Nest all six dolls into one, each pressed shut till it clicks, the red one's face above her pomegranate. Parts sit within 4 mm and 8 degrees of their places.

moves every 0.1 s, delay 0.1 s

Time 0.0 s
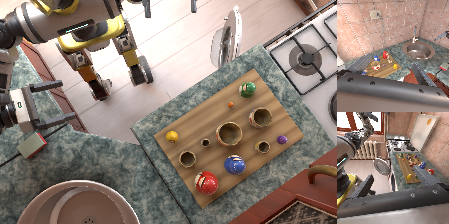C581 R435678289587537532545467417110e354722279 L507656338505531405404527504110e551691406

hold
B505500502
B517500508
B532500515
B544501521
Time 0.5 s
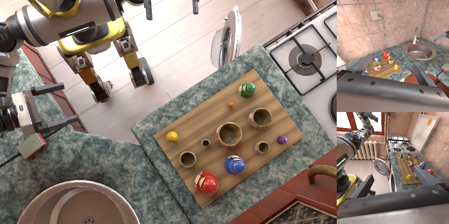C581 R437678286587537534546467418110e356722276 L509655336507531405404527502110e551691404

B552501525
B554501526
B550501524
B541501519
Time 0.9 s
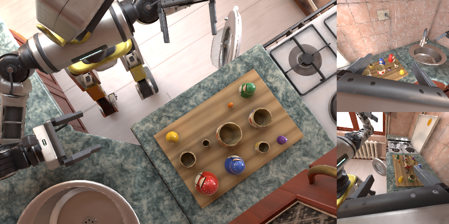C581 R453678265584537540552467421110e371722251 L520656320514531406404527495110e557691393

B527501513
B511500506
hold
hold
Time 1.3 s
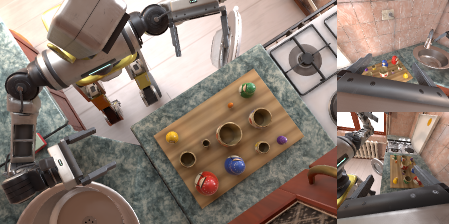C581 R461678257582537543555467423110e382722236 L526656314517531407404527492110e561691387

hold
hold
hold
hold
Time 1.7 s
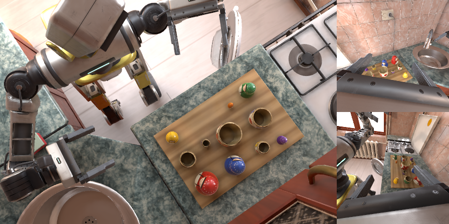C581 R460678257582537543555467423110e381722237 L526656314517531407404527492110e560691387

L514499500501496501460
L530499500503492502460
L542501498504489504460
L549503496505485505466
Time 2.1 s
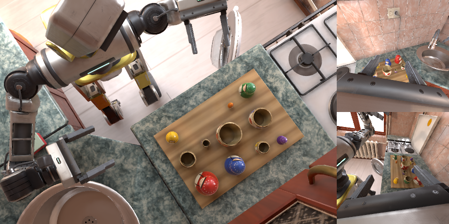C581 R460678257582537543555467423110e381722237 L534655314524534409404525485059e561692386

L550511492505484505500
L547518487505484505500
L544524482504484505500
L540528479503485505500e501513493
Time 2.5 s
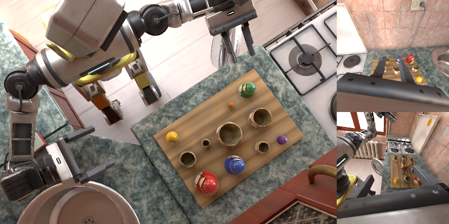C581 R460678257582537543555467423110e381722237 L556661309540544420409519464036e564696380

L535531476503487505500e500512499
L530534475502488504500e499510499
L524537474502488504500e500508499
L520540475502489504500
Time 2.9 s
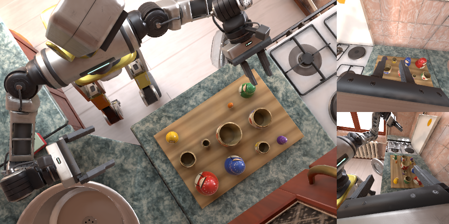C581 R460678257582537543555467423110e381722237 L570676298552550431416514448036e564702378

L515542476501490504500
L511546477501490504500
L506547480501490504500
L503548483501491504500
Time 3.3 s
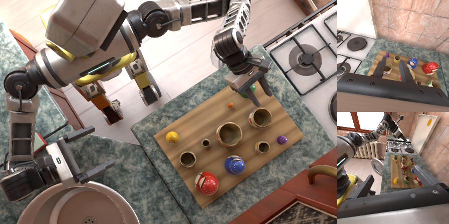C581 R460678257582537543555467423110e381722237 L576695288559556441425511435036e564706376

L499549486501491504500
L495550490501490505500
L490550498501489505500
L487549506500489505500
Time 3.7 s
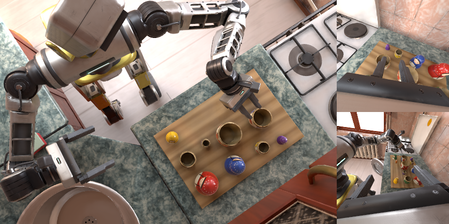C581 R460678257582537543555467423110e381721237 L575717282563561451435507425036e563715370

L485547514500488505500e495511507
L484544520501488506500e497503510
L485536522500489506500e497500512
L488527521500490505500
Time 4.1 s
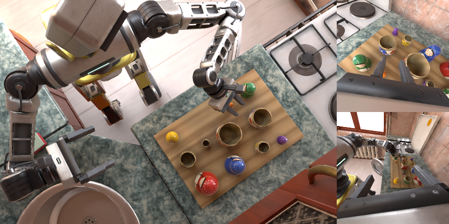C581 R460678257582537543555467423110e381722237 L569737289565566463449503414036e561720372

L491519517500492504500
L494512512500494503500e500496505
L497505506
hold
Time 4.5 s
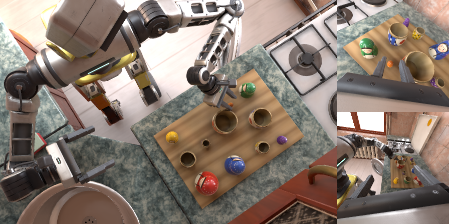C581 R460678257582537543555467423110e381722237 L565745296566569470459500409036e561720376

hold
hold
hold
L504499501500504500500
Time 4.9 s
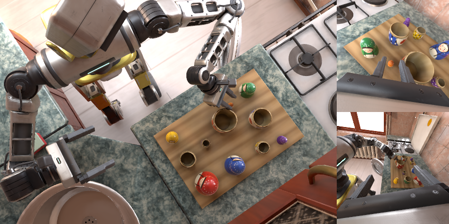C581 R460678257582537543555467423110e381722237 L565745296566569470459500409036e561719376

L508497503500508500500
L509497503500511500500
L506499500500515500500
L503501499500517500500e493417511
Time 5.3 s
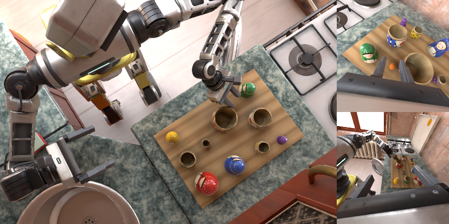C581 R460678257582537543555467423110e381722237 L568744297561569462447500415036e562704384

L502502499500518500500
L502502500500518500500
L499503500500518501500
L498504499500519501500
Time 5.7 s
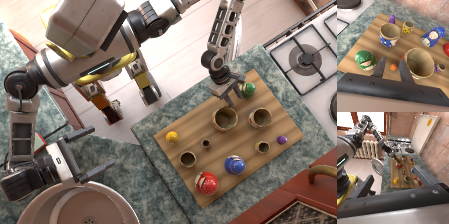C581 R460678257582537543555467423110e381722237 L569745297549569447426501433036e557675388

L497506498500519500500
L497507498500519500500e494496506
L498507497500519501500e496501507
L499506497500518500500e499501503
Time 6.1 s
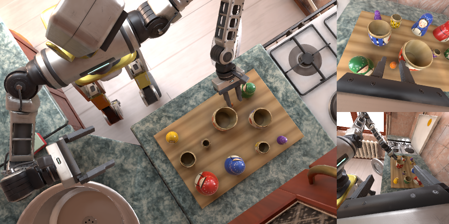C581 R460678257582537543555467423110e381722237 L568748296531570436410500457036e553668390

L498507497500518500500e501498498
L497508497500519501500e502494491
L498508496500519500500
L498506496499516499500
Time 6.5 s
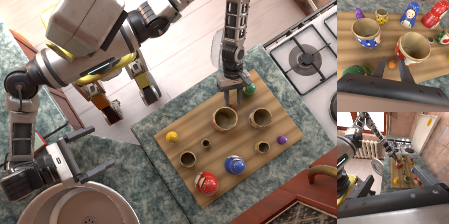C581 R460678257583537543555467423110e381722237 L568751295512570429401500484036e553667389

L497505498500513500500
L498503499500510500500
L499503499500507500500
L499502499500505500500
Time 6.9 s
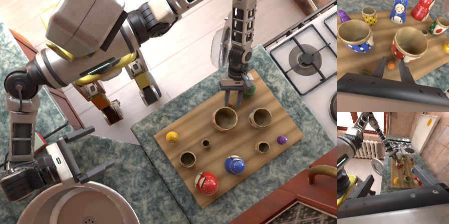C581 R460678257582537543555467423110e381722237 L567753294499570428400500502036e555661380

L499501499500504500500
hold
L500501500
hold
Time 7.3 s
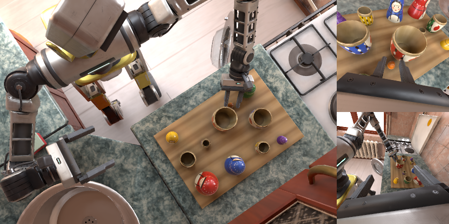C581 R460678257582537543555467423110e381722237 L566754294495570428400500507036e555660377

hold
hold
L500500500500500500475
hold
hold
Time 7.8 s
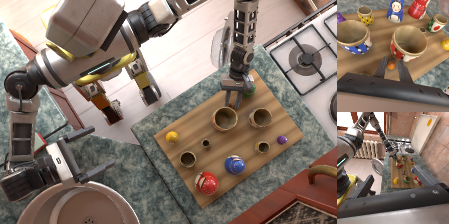C581 R460678257582537543555467423110e381722237 L567754294495569428400500507017e555660377

L501501498500500500500
L500499498
hold
L500499500500500499510
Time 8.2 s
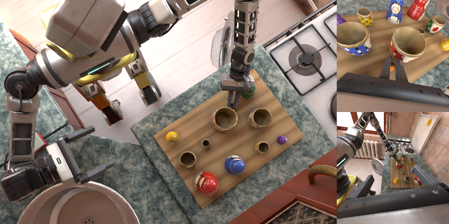C581 R460678257582537543555467423110e381722237 L566753293494569428400500507014e555660377

hold
L500500500500500500491
hold
hold
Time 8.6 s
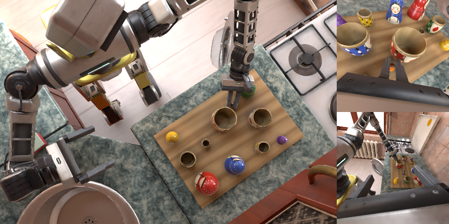C581 R460678257582537543555467423110e381722237 L566753293495569428400500508015e555660378

L499501503
L499501505
hold
L500501501501500501500
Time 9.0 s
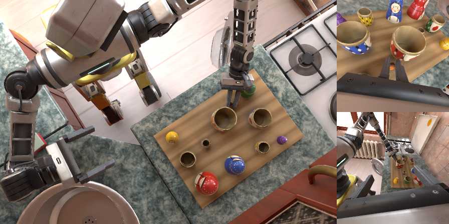C581 R460678257582537543555467423110e381722237 L566753294495569428400501507015e555660378

hold
L500501500500500500497
L500501500500500500496
L500501501500500500490
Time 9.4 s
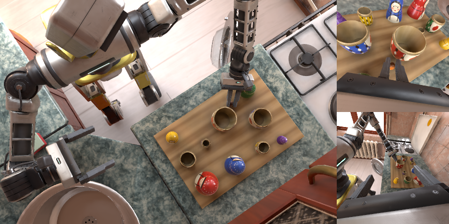C581 R460678257582537543555467423110e381722237 L566753294495569428400500507015e555660378

hold
hold
hold
hold
L500501500501500500510
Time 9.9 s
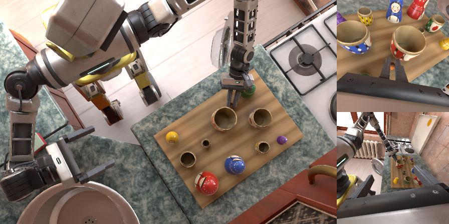C581 R460678257582537543555467423110e381722237 L566753294495569428400500508014e555660378

hold
hold
hold
hold
L500500501
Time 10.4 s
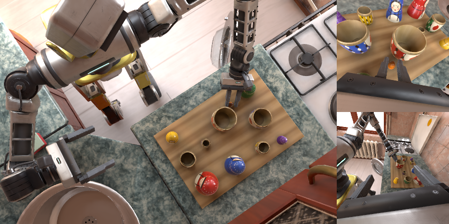C581 R460678257582537543555467423110e381722237 L566753294495569428400500508024e555660378

L500501501501500500500
hold
L500500500
hold
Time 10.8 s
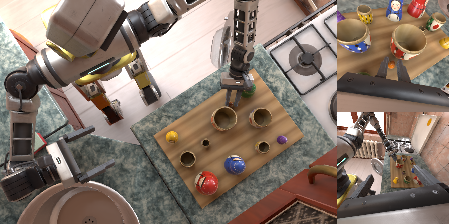C581 R460678257582537543555467423110e381722237 L566753295495570429400500508024e555659377

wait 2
L500499500500500500497
L500499500500500500496
hold
L500500500500500500497
hold
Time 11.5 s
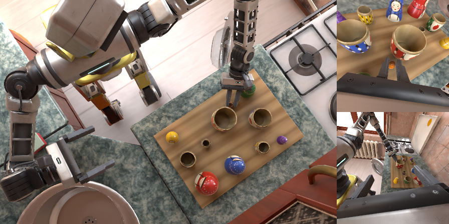C581 R460678257582537543555467423110e381722237 L566753295495570429400500507020e554659377

L500500500500500500497
hold
L500502500500500500497
L500500501
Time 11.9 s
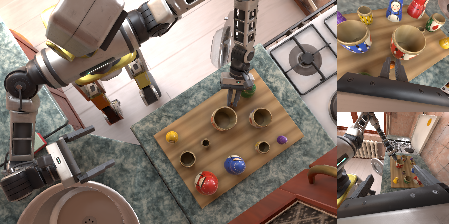C581 R460678257582537543555467423110e381722237 L566753295495570429400500507015e554658377

L500495502500499500500
L500488503500497500500
L501483506500491500500
L502482507499484500500
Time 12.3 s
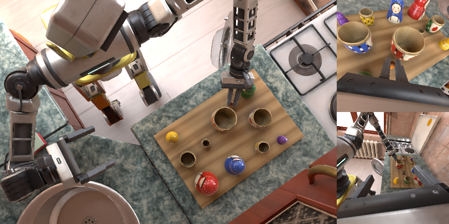C581 R460678257582537543555467423110e381722237 L566750296496570429400500505014e553656378

L501482506499482500500
L499481504499482500500
L497479500498482500500e491520533
L496476494496483499500e496525526
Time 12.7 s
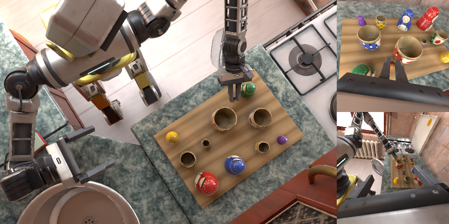C581 R460678257582537543555467423110e381722237 L567742298515569429402500479014e547658391

L495474482495484498500
L493474470496486498500
L489481467497492498500
L485489468499496499500
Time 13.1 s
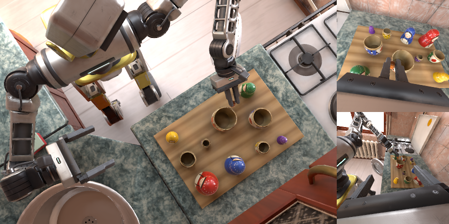C581 R460678257582537543555467423110e381722237 L564731291533564431410500457014e551672397

L484494470
L486499473501499501500
L486504476502499501500e512569454
L485505476503499501500e507550453
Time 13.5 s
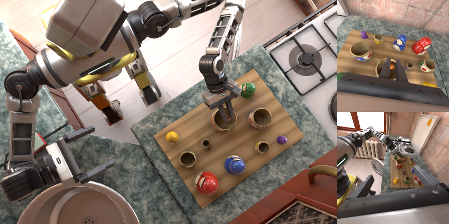C581 R460678257582537543555467423110e381722237 L557728277536564432412499453014e563700382

L482510472503498501500e503537447
L479519466504496502500e498536439
L478523467503494502500
L481524476502493502500
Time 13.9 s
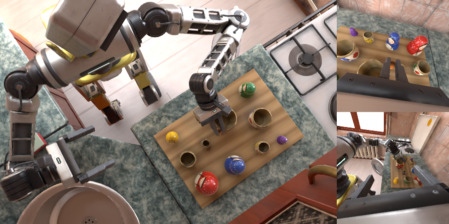C581 R460678257583537543555467423110e381722237 L549733265537568436413500450014e563720358

L486520486501493501500
L490515492501493500500
L494510495
hold
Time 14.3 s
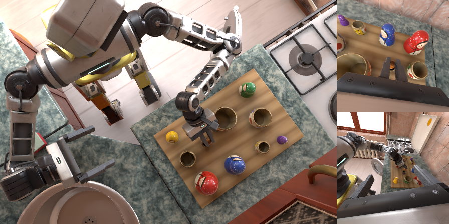C581 R460678257582537543555467423110e381722237 L542741257542570443419500441014e558729343

hold
L500500501
hold
hold
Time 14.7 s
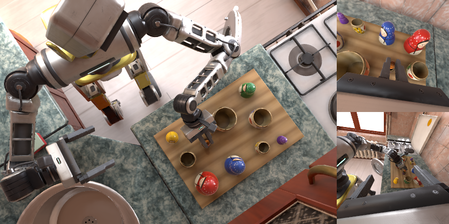C581 R460678257582537543555467423110e381722237 L541742257543570443420500440014e558730343

L500501500499499501500
L500505500
L500509500499500502500
L500515500
L500518500
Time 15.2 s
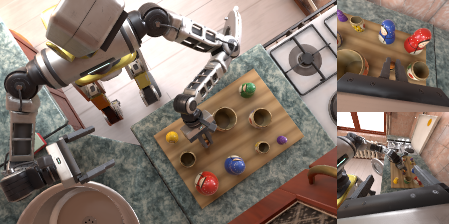C581 R460678257582537543555467423110e381722237 L541745257542570442420498440014e558731344

L500515500
L500511500
L500506501
hold
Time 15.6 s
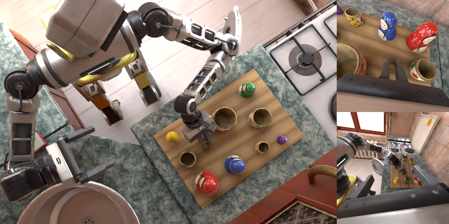C581 R460678257582537543555467423110e381722237 L541751257541570442420498440014e557733346

hold
L500501500500500500531
hold
hold
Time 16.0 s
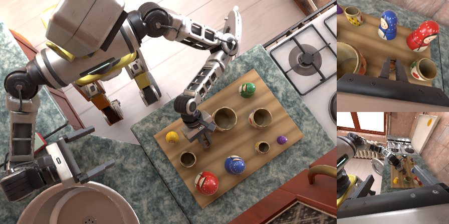C581 R460678257582537543555467423110e381722237 L541752257541570442420498440029e557733347

hold
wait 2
L501488503
L505476507500498500500
L518472507500491500500
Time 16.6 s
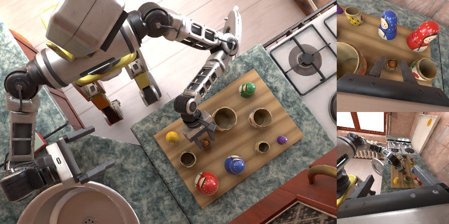C581 R460678257582537543555467423110e381722237 L541750258541570442420497440045e557732347

L531475504500485500500e507483492
L539479501500482500500e511473493
L543483500501482500500e512468494
L544486500501482500500e509473494
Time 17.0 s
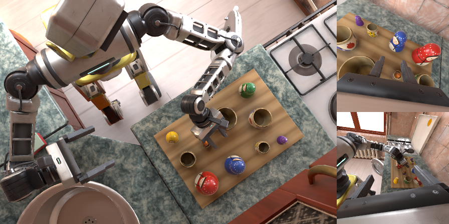C581 R460678257582537543555467423110e381722237 L554738259552570451433497426045e561724344

L544489500500481499500e507478495
L544492500500481499500e504483492
L544495500500482500500e502485491
L544498499500482500500e501485489
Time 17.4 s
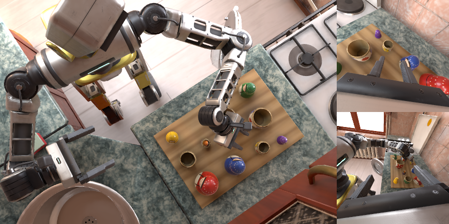C581 R460678257583537543555467423110e381722237 L573733259564570469457498410045e564714341

L544500499500482499500e500486487
L543505500501482499500e499487486
L542509500501482500500e497490484
L541514501500482500500e495495481
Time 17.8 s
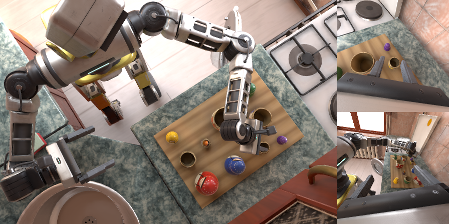C581 R460678257582537543555467423110e381722237 L593734258570570488484499401045e564707335

L537518501500483499500e493498479
L530520502500485499500e492501479
L522520502500488500500e492503481
L514517502500491500500
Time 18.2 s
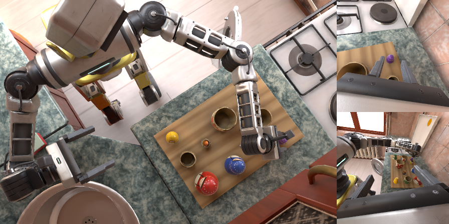C581 R460678257582537543555467423110e381721237 L610741259571570508511500401045e561706326

L508512501500494500500
L504507501
hold
hold
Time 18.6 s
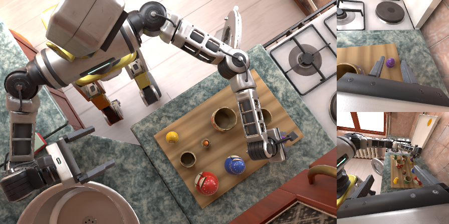C581 R460678257582537543555467423110e381722237 L614746260570570515521500402045e558707321

hold
hold
L503508501
L507516502501499499500
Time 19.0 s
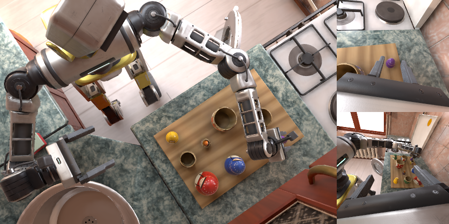C581 R460678257582537543555467423110e381722237 L614747260570570514521500402045e558707322

L508518502
L506516502
L505512502
L503508501
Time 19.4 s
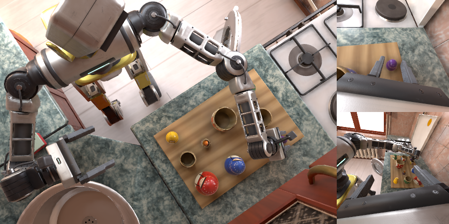C581 R460678257582537543555467423110e381722237 L617754261570569516522501402045e557710321

L502504500
hold
hold
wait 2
L500500500500500500460
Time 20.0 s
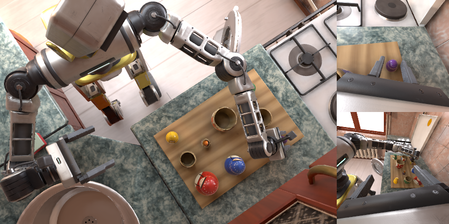C581 R460678257582537543555467423110e381722237 L618756261570569516522500402045e557711320

L500500500500500500460
L500500500500500500460
L499502500500500500490
L499497500500500500490
